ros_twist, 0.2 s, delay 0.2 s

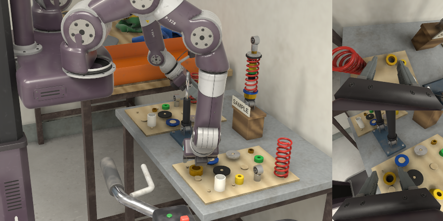R 375 -180 55, 24 67 -70, 94 -34 0, 56. L 584 204 67, 67 -25 -70, -37 -93 -2, 56. Base. Camera -260 -1369 840, 37 82 -43, 91 -40 1

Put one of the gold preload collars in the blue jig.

right_twist: {linear: {x: 0.000, y: 0.000, z: 0.000}, angular: {x: 0.00, y: 0.00, z: 0.00}}
right_gripper: {position: 0.056}
left_twist: {linear: {x: 0.037, y: -0.042, z: -0.002}, angular: {x: 0.53, y: 0.32, z: -0.95}}
left_gripper: {position: 0.056}
cmd_vel: {linear: {x: 0.000, y: 0.000}, angular: {z: 0.00}}
